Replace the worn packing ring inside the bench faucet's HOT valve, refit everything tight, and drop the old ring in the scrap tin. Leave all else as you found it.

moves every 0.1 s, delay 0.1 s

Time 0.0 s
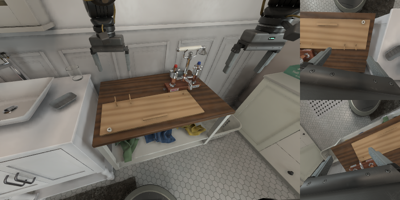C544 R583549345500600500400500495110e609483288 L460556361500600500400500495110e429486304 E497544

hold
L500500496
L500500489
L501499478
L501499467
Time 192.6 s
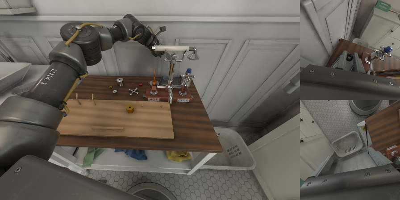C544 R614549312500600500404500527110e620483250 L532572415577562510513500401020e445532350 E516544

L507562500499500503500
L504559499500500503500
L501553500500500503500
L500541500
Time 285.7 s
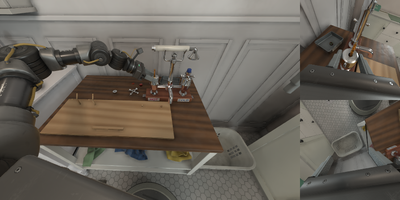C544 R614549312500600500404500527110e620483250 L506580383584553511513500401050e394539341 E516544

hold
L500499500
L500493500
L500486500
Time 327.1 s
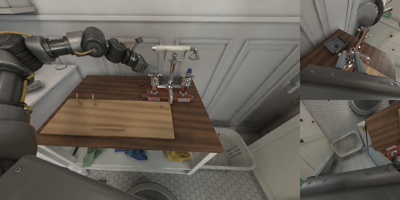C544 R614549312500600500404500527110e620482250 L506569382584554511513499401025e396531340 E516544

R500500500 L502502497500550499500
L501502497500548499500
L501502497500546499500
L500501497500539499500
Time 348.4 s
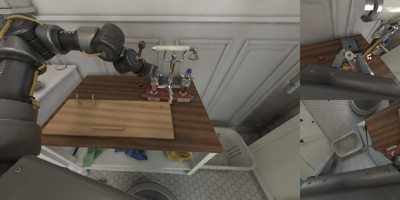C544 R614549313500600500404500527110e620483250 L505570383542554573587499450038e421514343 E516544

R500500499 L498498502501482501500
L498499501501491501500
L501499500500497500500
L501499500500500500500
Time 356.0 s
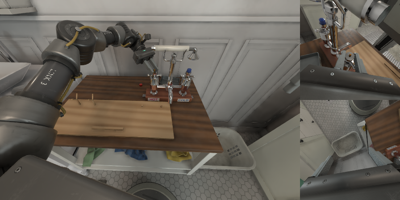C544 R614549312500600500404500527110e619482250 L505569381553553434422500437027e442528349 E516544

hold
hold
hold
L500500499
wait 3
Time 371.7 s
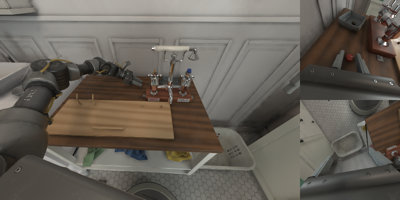C544 R614550312500600500404500527110e620483250 L483611411584554504504500400036e402554346 E516544

hold
L501500500500500500473
hold
hold
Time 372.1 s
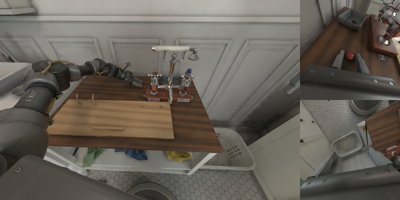C544 R614550312500600500404500527110e620483250 L483612411584554504504500400036e403555346 E516544

hold
hold
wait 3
L500494499
L500486499
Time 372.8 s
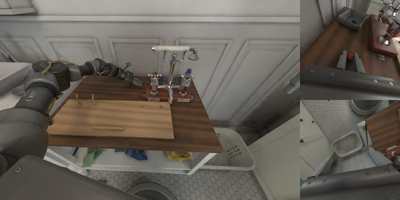C544 R614550312500600500404500527110e620483250 L483612411584554504504500400021e403555346 E516544

L500473500
L501461499500499500500
L502451497
L504446496500498500500
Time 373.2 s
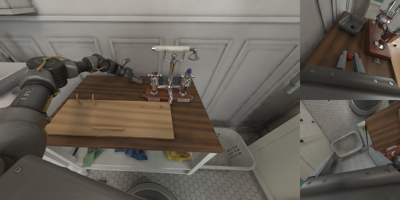C544 R614550312500600500404500527110e620483250 L483603411584554504505500400021e401550345 E516544

L506445493
L508446490500498500500
L511448486500498500500
L515449482
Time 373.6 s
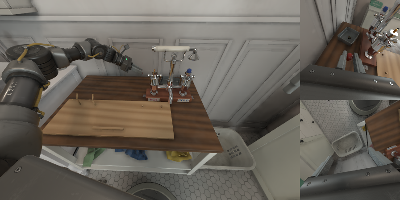C544 R614550312500600500404500527110e620483250 L485582409584554506507500400021e398539343 E516544

L520454475500499500500e494475491
L524460469500498500500
L528470463
L531480461500499499500
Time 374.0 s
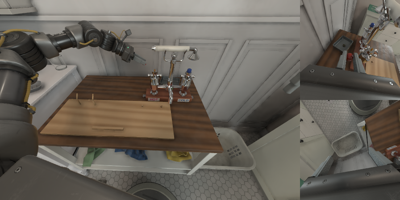C544 R614550312500600500404500527110e620483250 L494563398584554509511500401021e395528339 E516544

L529492462499499499500
L525502467
L516508478500499500500
L509511488
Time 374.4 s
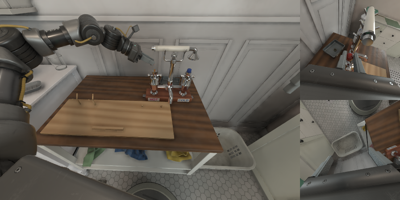C544 R614549312500600500404500527110e620483250 L504560384584553510512500401021e395528339 E516544

L503508496
hold
hold
hold
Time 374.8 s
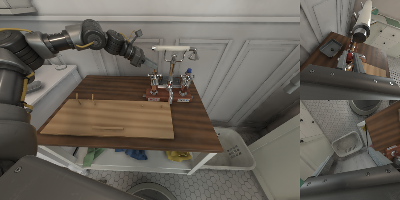C544 R614549312500600500404500527110e620483250 L506563382584553510512500401021e395529339 E516544

hold
L500501500
L500502500
L500504500
L500504500
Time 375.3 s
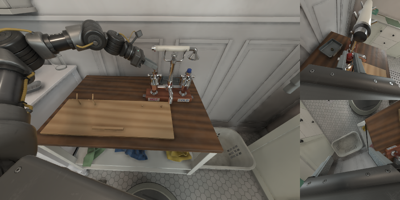C544 R614549312500600500404500527110e620483250 L506563382584553510512500401021e395529339 E516544

L500505500
L500505500
L500505499
L500505499
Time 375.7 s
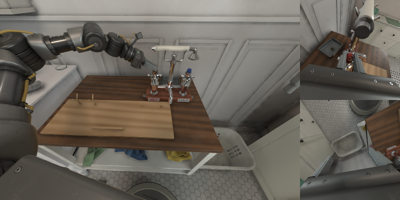C544 R614549312500600500404500527110e620483250 L506565383584553510512500401021e394530339 E516544

hold
hold
L499504500
L500506500
L500509500
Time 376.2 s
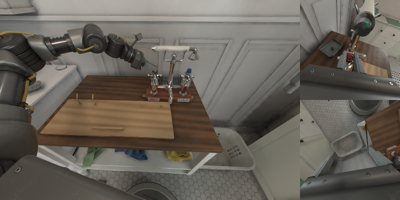C544 R614549312500600500404500527110e620483250 L506566383584553511512500401021e394531339 E516544

L500511500
L500513500
L500516500
L500517500
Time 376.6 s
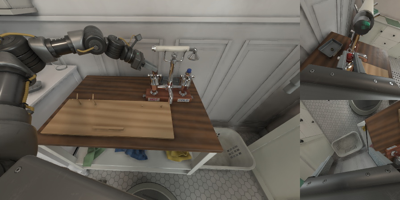C544 R614549312500600501404500527110e620483250 L506566383585551511513501401021e393532340 E516544

L500519500
hold
hold
L500515500
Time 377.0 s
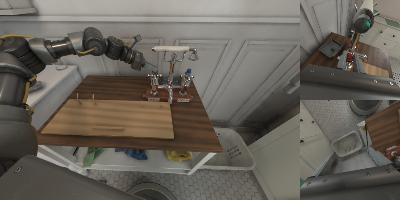C544 R614549313500600501404500527110e620483251 L506566383586550512513502401021e393533340 E516544

L500510500
L500506500
L500501499498500503500
L500499499
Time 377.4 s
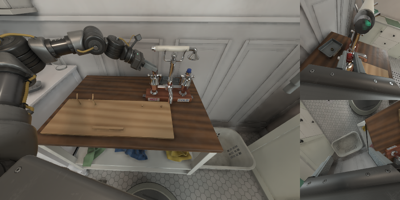C544 R614550312500600500404500527110e620483250 L506566383585552511513501401021e393532339 E516544

L500498499e501493499
hold
hold
hold
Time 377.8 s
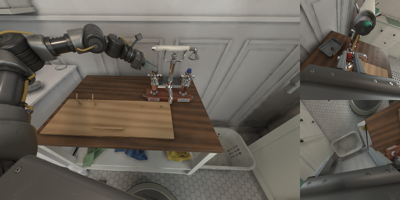C544 R614549312500600500404500527110e620482250 L506566382584553511513500401021e394530339 E516544

L500499499500500500500
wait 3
L500499499500500500515
hold
hold
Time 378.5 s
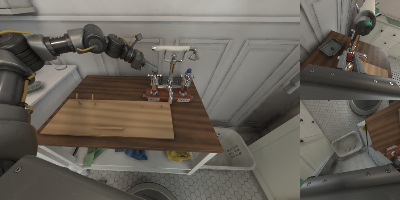C544 R614550312500600500404500527110e620483250 L506566382584553511513500401025e394530339 E516544

hold
L497500500
L492498499
L483493498
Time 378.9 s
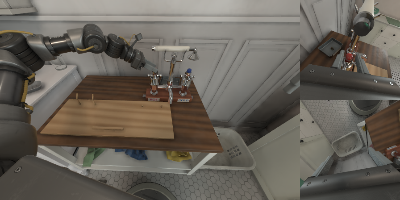C544 R614550312500600500404500527110e620483250 L506566382584553511513500401036e394530339 E516544

L470488496
L459483495
L452478494
L451476494
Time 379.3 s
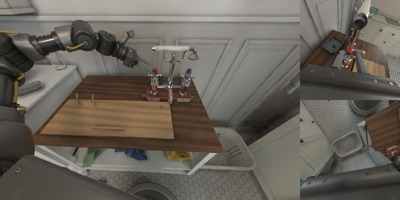C544 R614550312500600500404500527110e620483250 L493561381584553511513501401036e383530332 E516544

L454475494499501500500
L461479495
L472485497
L483491498
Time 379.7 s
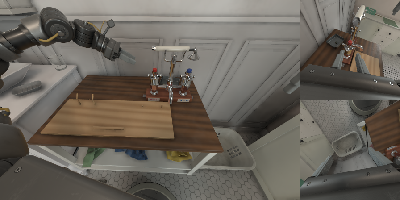C544 R614550312500600500404500527110e620483250 L477552379584553510512500401036e374529324 E516544

hold
hold
L500500500
L500500500
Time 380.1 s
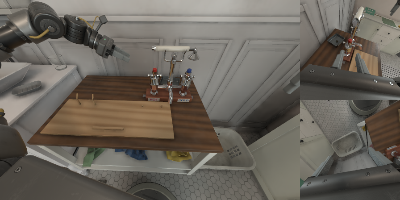C544 R614550312500600500404500527110e620483250 L474550378584553510512500401036e373529323 E516544

hold
hold
hold
hold
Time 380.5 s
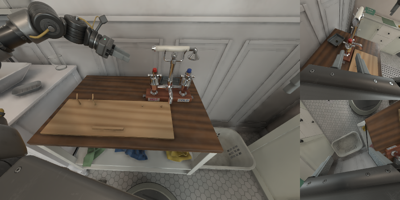C544 R614550312500600500404500527110e620483250 L474550378584553510512500401036e373528323 E516544

hold
hold
hold
hold
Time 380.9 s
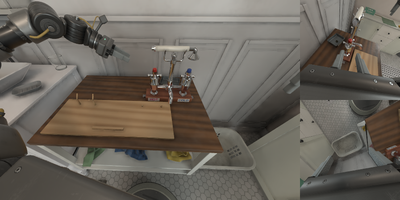C544 R614550312500600500404500527110e620483250 L474550378584553510512500401036e373528323 E516544

done
